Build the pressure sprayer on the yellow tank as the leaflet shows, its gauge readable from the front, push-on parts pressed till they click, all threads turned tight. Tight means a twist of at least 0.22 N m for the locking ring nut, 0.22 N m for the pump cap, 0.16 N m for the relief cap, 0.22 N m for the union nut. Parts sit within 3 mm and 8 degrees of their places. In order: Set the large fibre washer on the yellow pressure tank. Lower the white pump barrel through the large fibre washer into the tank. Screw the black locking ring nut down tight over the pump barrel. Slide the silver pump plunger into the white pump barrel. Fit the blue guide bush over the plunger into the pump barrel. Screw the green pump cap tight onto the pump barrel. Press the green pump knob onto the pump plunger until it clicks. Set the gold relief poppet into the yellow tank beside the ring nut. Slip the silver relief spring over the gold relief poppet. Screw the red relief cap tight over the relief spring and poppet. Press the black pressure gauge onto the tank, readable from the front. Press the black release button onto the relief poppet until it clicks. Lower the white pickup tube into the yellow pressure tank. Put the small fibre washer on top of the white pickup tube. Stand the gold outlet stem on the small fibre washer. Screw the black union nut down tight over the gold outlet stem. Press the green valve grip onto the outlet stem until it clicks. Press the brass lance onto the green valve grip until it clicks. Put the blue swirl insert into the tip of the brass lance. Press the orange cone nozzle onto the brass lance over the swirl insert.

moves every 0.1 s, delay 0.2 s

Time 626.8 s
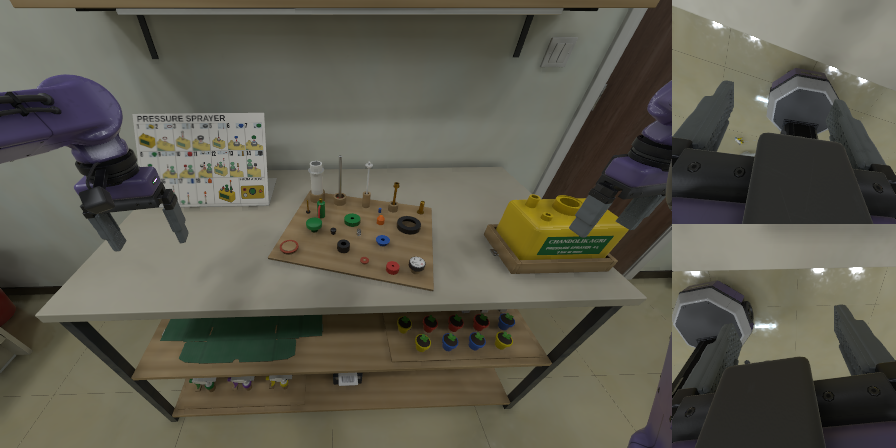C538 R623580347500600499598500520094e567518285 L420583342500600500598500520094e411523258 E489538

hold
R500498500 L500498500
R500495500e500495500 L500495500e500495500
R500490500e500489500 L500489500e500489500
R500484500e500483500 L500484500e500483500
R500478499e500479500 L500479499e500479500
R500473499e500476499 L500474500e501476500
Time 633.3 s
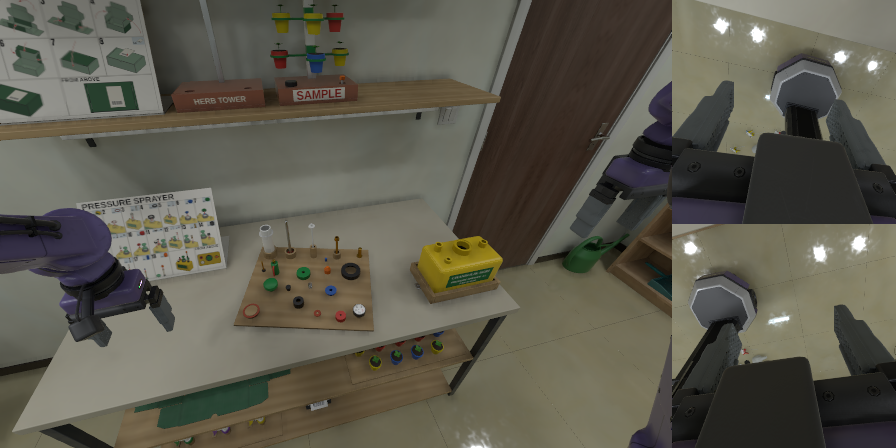C538 R623580347500600499598500520094e566518286 L413617318500600500596500528094e424514248 E489538

B500500425
B500500422
R501499499 B500500419
L500500500 B500500416
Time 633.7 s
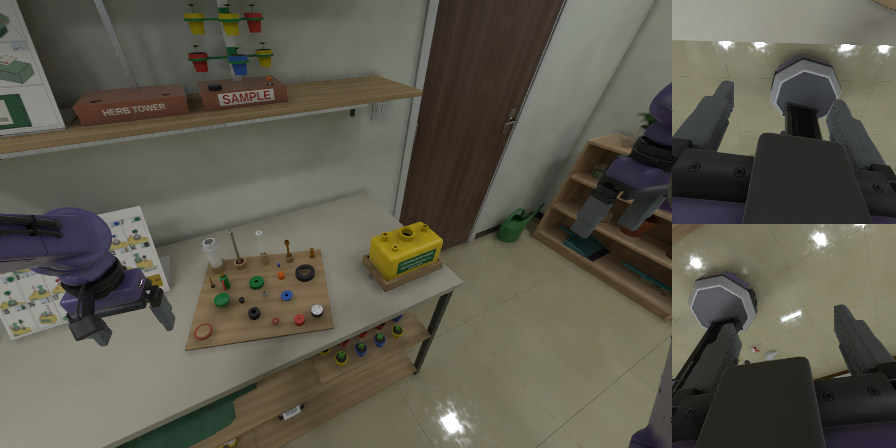C538 R623580347500600499598500520094e565518287 L413617318500600500596500528094e424514248 E489538

B500500414
B500500413
B500500412
R500500499 B500500412
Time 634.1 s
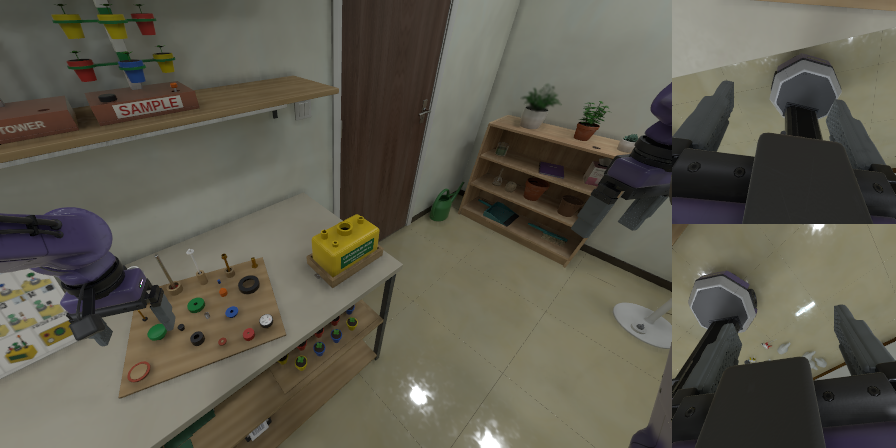C538 R623580347500600499598500520094e565518287 L413617318500600500596500528094e424514248 E489538

B500500413
B500500414
B500500416
B500500418
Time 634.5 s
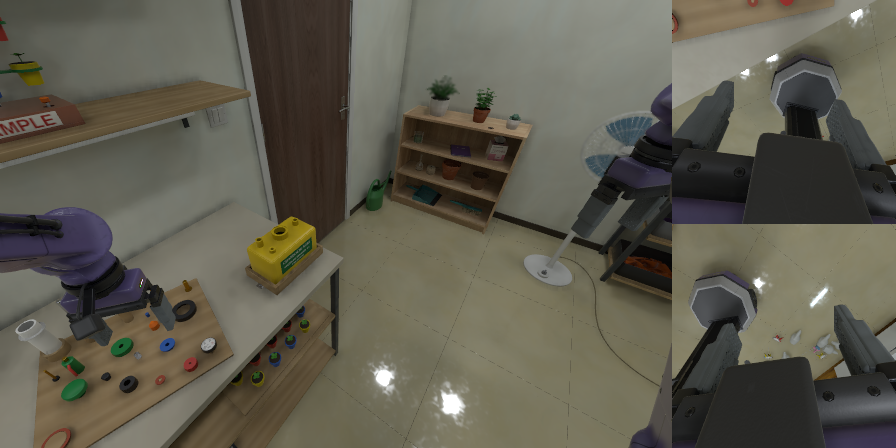C538 R623580346500600499598500520094e565517287 L413617318500600500596500528094e423514248 E489538

B500500421
B500500425
B500500429
B500500433
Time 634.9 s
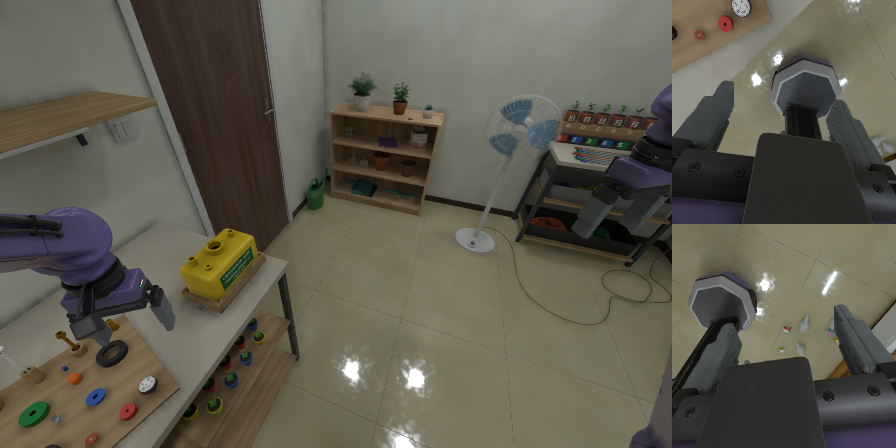C538 R623580346500600499598500520094e565517286 L413617318500600500596500528094e424514248 E489538

R499500500 B500500438
B500500444
L499500499 B500500450
R499499500 B500500456
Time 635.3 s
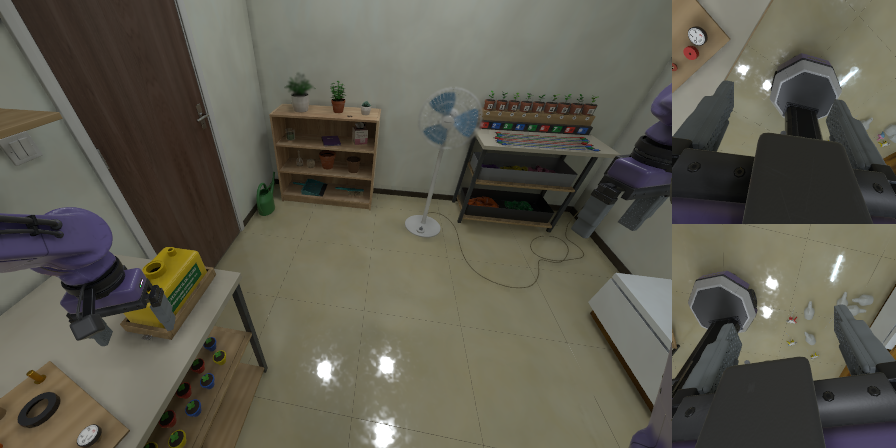C538 R623580347500600499598500520094e566517286 L413617318500600500596500528094e424514249 E489538

B500500462
R499499501 B500500469
B500500476
B500500483
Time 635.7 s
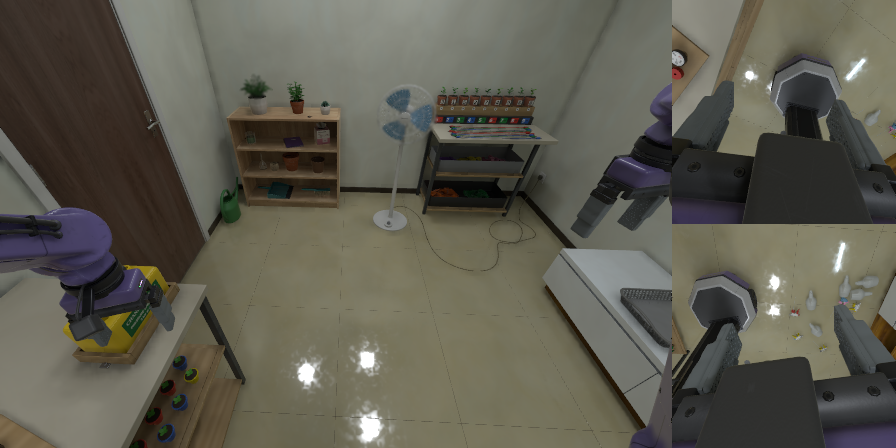C538 R623580347500600499598500520094e566518286 L413617318500600500596500528094e424514249 E489538

R498500501 L498500499 B500500490
B501500498
B507500506
B516500515
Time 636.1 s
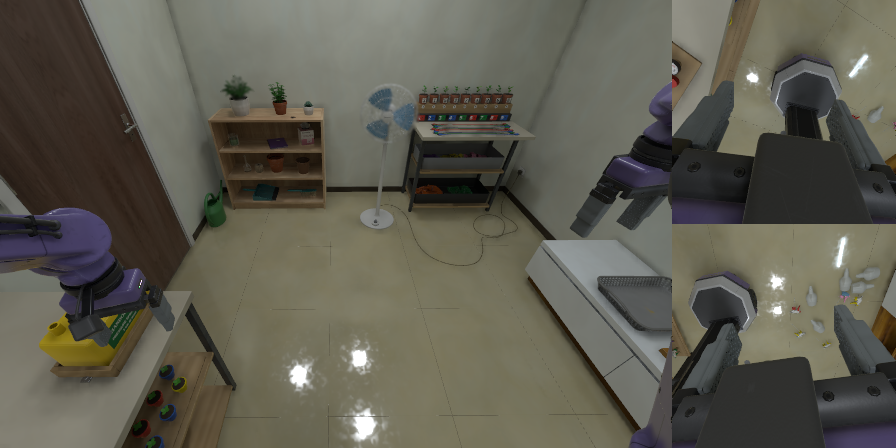C538 R623580347500600499598500520094e567518285 L412617318500600500596500528094e424514250 E489538

B526501524
B535501532
R497501506 B544501538
L498502502 B551502544
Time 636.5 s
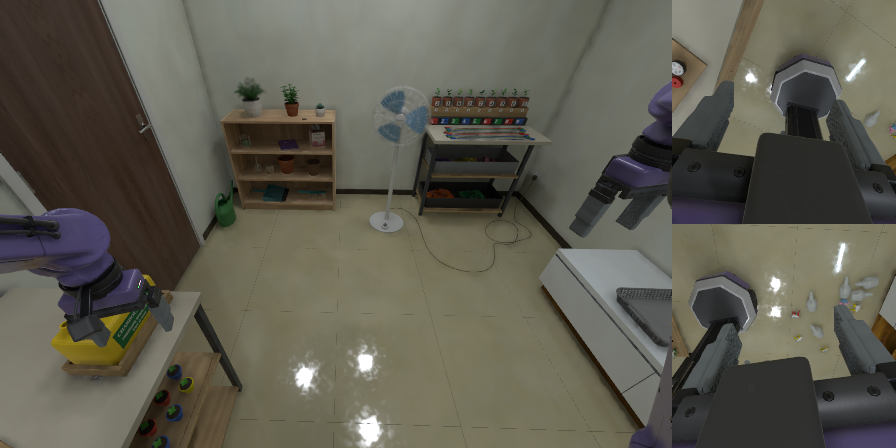C538 R623580348500600500598500520094e568518284 L412616318500600500596500528094e424514251 E489538

R498500502 B557503551
B563503555
B567503557
R498500502 B570504561
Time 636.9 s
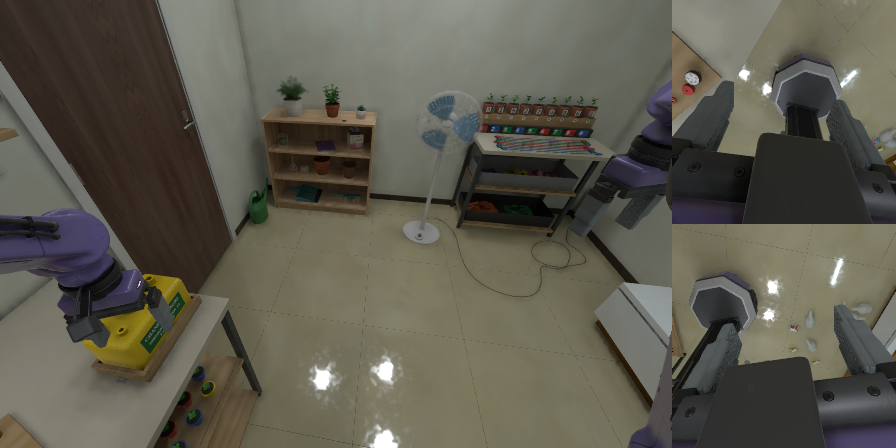C538 R623580348500600500598500520094e568518281 L412617318500600500596500528094e425514249 E489538

B571504564
L498500500 B572504563
B570504561
B568504559
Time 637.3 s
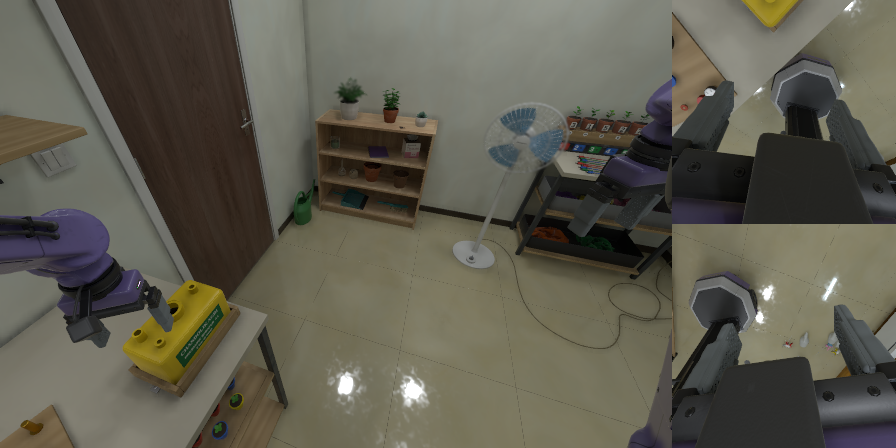C538 R622580347500600499598500520094e569518280 L412617318500600500596500528094e425514247 E489538

B564504555
B559503551
R500499498 B553503545
B546502539
